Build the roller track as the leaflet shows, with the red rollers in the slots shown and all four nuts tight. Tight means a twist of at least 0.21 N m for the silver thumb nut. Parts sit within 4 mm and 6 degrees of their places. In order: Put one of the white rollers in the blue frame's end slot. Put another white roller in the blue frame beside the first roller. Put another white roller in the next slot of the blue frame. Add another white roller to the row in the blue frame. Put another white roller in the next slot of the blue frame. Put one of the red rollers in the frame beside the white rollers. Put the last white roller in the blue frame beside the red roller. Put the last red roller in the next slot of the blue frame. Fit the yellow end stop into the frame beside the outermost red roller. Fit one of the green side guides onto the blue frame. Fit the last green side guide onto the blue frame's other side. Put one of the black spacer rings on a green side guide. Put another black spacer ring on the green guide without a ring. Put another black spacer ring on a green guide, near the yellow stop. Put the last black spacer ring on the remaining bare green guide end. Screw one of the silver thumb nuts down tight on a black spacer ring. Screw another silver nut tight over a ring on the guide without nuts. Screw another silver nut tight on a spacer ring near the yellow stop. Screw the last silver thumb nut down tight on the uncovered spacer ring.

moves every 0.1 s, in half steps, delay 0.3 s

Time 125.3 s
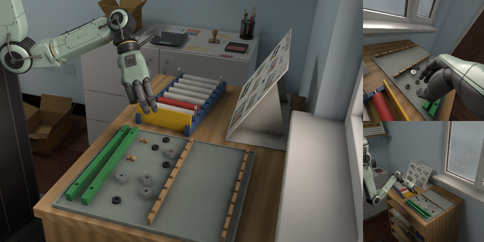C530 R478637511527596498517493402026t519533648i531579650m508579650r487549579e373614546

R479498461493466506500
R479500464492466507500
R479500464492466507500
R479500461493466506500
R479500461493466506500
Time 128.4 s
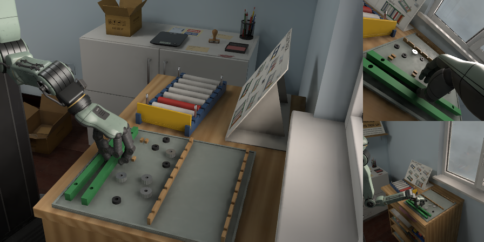C530 R458659476507600498597493475023t519535648i531576650m508577650r487549579e368614545

Rt500502500i499498500m500499500
Rt501512497i499496498m500497498r500500499
R498498499t502521494i498493497m500493496r500500496
R498484499t503525491i498489495m499490495
R500468500t503523492r500500496
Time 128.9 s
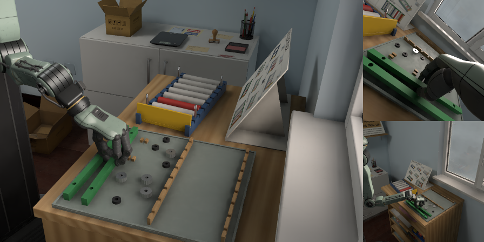C530 R457660476507600498597493475015t519537649i531570650m508571650r487549579e368614546

R502460501i498488495m499489495r500500497
R501452503i498488496r500500497
R506430507r500501497
R516414518
R535428543502502501500r500501497
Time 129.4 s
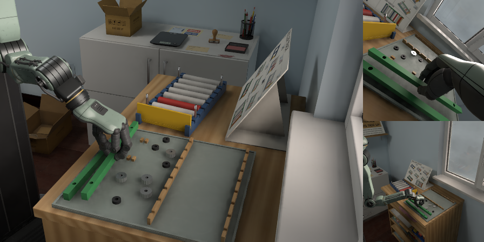C530 R457653477507600498597493475010t519541648i530570649m508571649r487549574e369614545

R554452568502504501500
R566472580500504500500t502523492r500501497
R569486583500504500500
R568494585500504500500
R568498585501504498500
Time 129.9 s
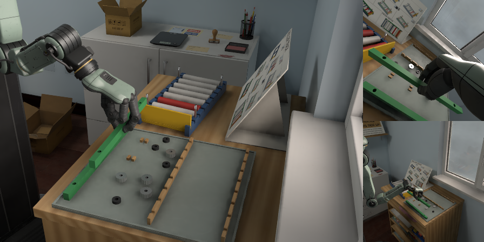C530 R466635488507600498596493473010t519541648i530570649m508570649r487550569e371614543

R566500584
R567500587501502498500
R570498586501504498500
R568500585
R568500585501502498500
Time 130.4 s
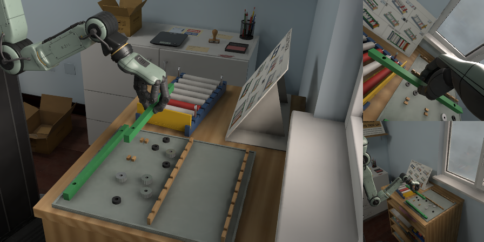C530 R485634512506600497595494469010t519541648i530570649m508571649r487551568e378613543

R568498585501504498500
R568498585503504499500
R566498584
R566498584501504498500
R568500585
